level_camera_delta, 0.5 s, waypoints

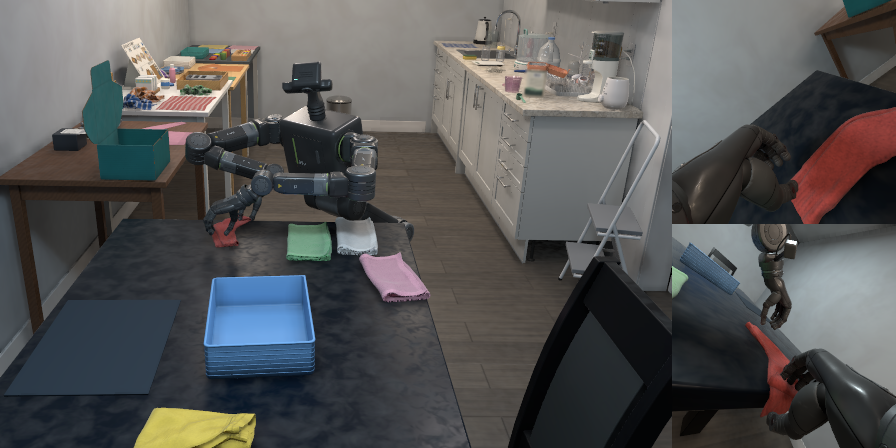R -305 869 2211, -29 84 -45, -45 -54 -71, 48, tips 15 15 125, 21 77 125, 4 79 125, -13 76 121, -27 78 109. L -354 821 1982, -21 98 0, 98 21 1, 29, tips 15 -25 124, 21 -69 125, 4 -69 125, -12 -69 122, -28 -71 109. Base. Camera 1632, 1 37 93, 100 -2 0

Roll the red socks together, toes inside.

R496496494502500498484t500507500i500493500m500492500r500494500l500494500 L500500500500500500501t500500500i500500500m500500500r500500500l500500500 B500500500
